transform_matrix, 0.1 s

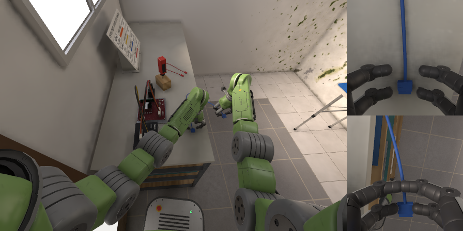R 631 -233 917, 10 4 -99, 35 -94 0, 0, tips 19 -9 129, 18 0 130, -18 17 130, -18 -18 131. L 551 -65 863, 0 0 -100, 18 -98 0, 34, tips 18 25 130, 18 -25 130, -18 -25 131, -18 25 131. Base. Camera 107 5 1588, 58 5 -82, 9 -100 0
right matrix: 0.931 0.350 0.100 0.631 0.348 -0.937 0.040 -0.233 0.108 -0.003 -0.994 0.917; gripper: 0.000; thumb: 0.019 -0.009 0.129; index: 0.018 0.000 0.130; middle: -0.018 0.017 0.130; ring: -0.018 -0.018 0.131
left matrix: 0.983 0.182 -0.005 0.551 0.182 -0.983 0.004 -0.065 -0.004 -0.004 -1.000 0.863; gripper: 0.034; thumb: 0.018 0.025 0.130; index: 0.018 -0.025 0.130; middle: -0.018 -0.025 0.131; ring: -0.018 0.025 0.131
base: 0.000 0.000 0.000

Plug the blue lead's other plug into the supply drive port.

right thumb: 0.019 0.008 0.117; index: 0.018 -0.026 0.106; middle: -0.018 -0.011 0.110; ring: -0.018 0.011 0.109
left matrix: 0.983 0.182 -0.001 0.552 0.182 -0.983 0.001 -0.065 -0.001 -0.002 -1.000 0.851
